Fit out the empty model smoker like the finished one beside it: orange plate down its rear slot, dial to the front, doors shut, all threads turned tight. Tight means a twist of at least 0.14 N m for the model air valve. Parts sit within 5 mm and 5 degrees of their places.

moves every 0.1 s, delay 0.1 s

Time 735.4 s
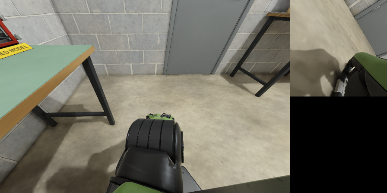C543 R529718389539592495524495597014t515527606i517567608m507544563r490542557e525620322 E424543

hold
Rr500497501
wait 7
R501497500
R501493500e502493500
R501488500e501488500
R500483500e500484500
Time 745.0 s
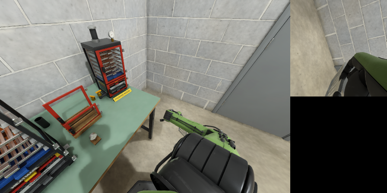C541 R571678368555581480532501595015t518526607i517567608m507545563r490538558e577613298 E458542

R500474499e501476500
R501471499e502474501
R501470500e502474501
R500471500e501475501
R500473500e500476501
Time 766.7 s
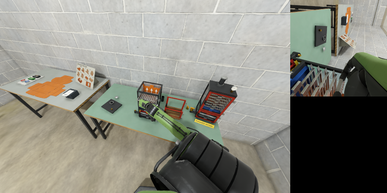C541 R499652399528550582405502531014t517526607i517567608m507545563r490538558e559623300 E458542

R506501519503500499500
R506501518503500499500
R506501518503500499500
R506501517503500499500
R506500517503500499500
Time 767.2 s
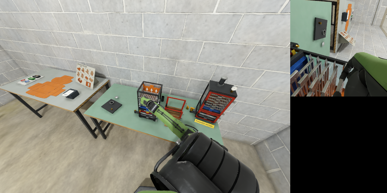C541 R502652409528545585405502531014t517527607i517567608m507545563r490538558e556622304 E458542

R505501516503500499500
R503500510
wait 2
R500500501
Rt501513495i503488495
Rt500504499i501496499
Rt500499500i500501500
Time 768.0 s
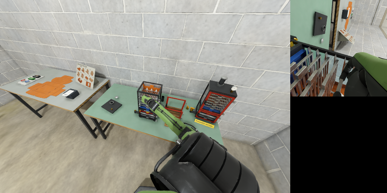C541 R504652415529542586405502531015t518526607i518567608m507545563r490538558e554622307 E458542

Rt499497500i499502500
Rt499496501i499504500
Rt499495501i499504500
Rt499494500i499507500m500499505r500501504
Rm500498507r500501505
Rm500499509r500501505
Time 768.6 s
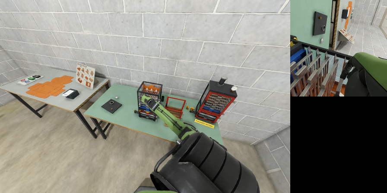C541 R504652415529542586405501531024t517520607i516573608m507544564r490538559e553621307 E458542

Rm500500506r500501504
Rm500501504r500501503
hold
hold
R497500491499499500500m500500501
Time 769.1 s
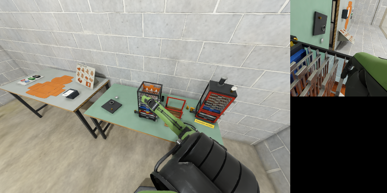C541 R504652415529542586405501531027t516518607i516576608m507544573r490540566e553622307 E458542

R494499482498498500500
R492496474498498500500
R492493472497498500500
R492493474
R494494480498499500500
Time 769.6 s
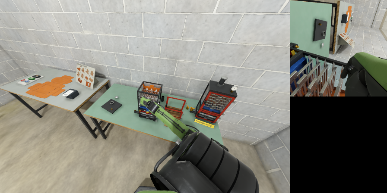C541 R501651406527544586404502529027t516518607i516576608m507544574r490540566e558622303 E458542

R496496489
hold
hold
hold
hold
R496491503502499501500t500499500i500501500
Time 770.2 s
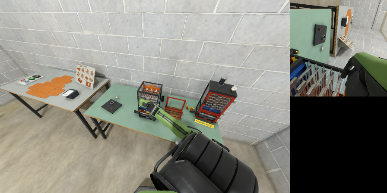C541 R499649400526546585404503528027t516518607i516576608m507544574r490540566e560622301 E458542

R491481507504499502500
R485470510506498504500
R482463512507498505500
R481457513508497506500
R481454513509497506500
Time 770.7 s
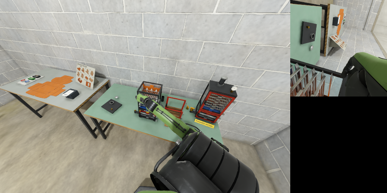C541 R493636405521540589403495525029t516517607i516577608m507544574r490540566e558621304 E458542

R482453511509497506500
R483453510509498506500
R485454508508498505500
R487457507508498505500
R490465505507498504500
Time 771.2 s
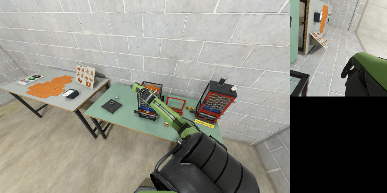C541 R484613410514528595404482519029t516517607i516577608m507544574r490540566e553618311 E458542

R493475503505498503500
R496486502
hold
R500500500500500500500
hold
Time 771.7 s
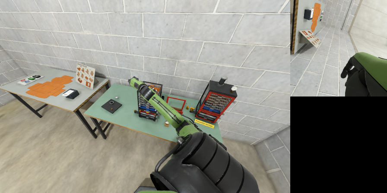C541 R481603411511522597404477516029t516517607i516577608m507544574r490540566e551617314 E458542

R500500500
B505500505
B514500513
B524501524
R495502503 B534501534
B543502542
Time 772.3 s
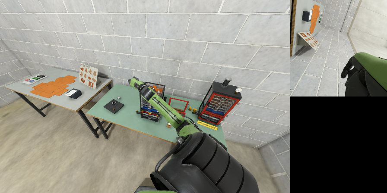C541 R481603412511522597404477516029t516517607i516577608m507544574r490540566e550617315 E458542

R496501501 B552502549
B559503556
R497501500 B564503561
B568504566
B571505569
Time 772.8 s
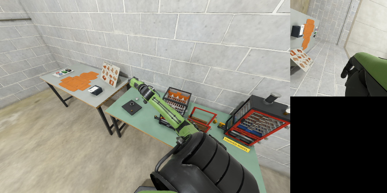C541 R481603411511522597404477516029t516517607i516577608m507544574r490540566e550617314 E458542

R498499500 B573505571
B573505569
B571505567
B568504564
B563504559
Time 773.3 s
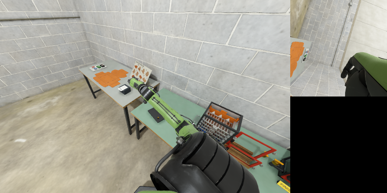C541 R481604411511522597404477516029t516517607i516577608m507544574r490540566e550617313 E458542

B557503554
B550503548
B542502539
R502498497 B532502531
R503498497 B522501521
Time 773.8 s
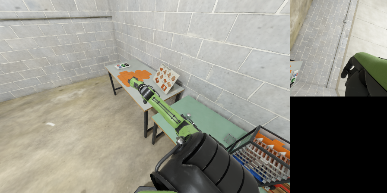C541 R481604411511523597404477516029t516517607i516577608m507544574r490540566e551617313 E458542

R504498497 B512501510
R505499498
R504499498
hold
hold
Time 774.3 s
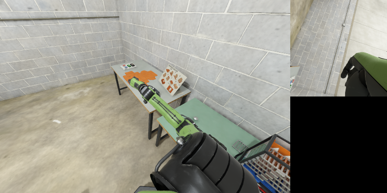C541 R481604411511522597404477516029t516517607i516577608m507544574r490540566e551617314 E458542

hold
hold
hold
hold
B500500499
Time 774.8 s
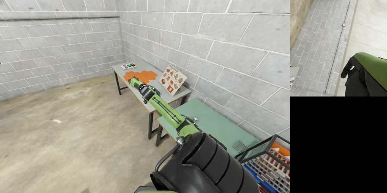C541 R481604411511522597404477516029t516517607i516577608m507544574r490540566e551617314 E458542

B502500496
B507500489
B513500479
R500501501 B518499467
B523499458
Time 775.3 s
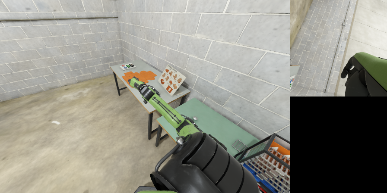C541 R481603411511522597404477516029t516517607i516577608m507544574r490540566e551617315 E458542

B527499450
R501500501 B532498443
B536497434
R501500501 B540497429
B543496425
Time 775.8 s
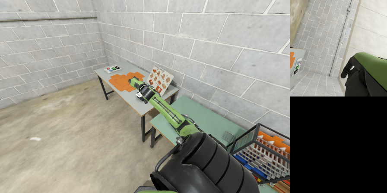C541 R482603412511522597404477516029t516517607i516577608m507544574r490540566e552617314 E458542

B546496421
B549495417
B551495415
B553495413
R501500501 B553495413
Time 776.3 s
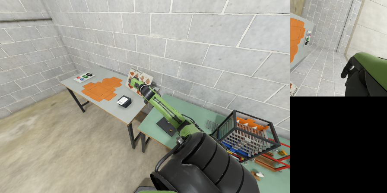C541 R482603411511522597404477516029t516517607i516577608m507544574r490540566e552616314 E458542

B553495412
R501500500 B553495413
B552495416
B551495417
B549495420
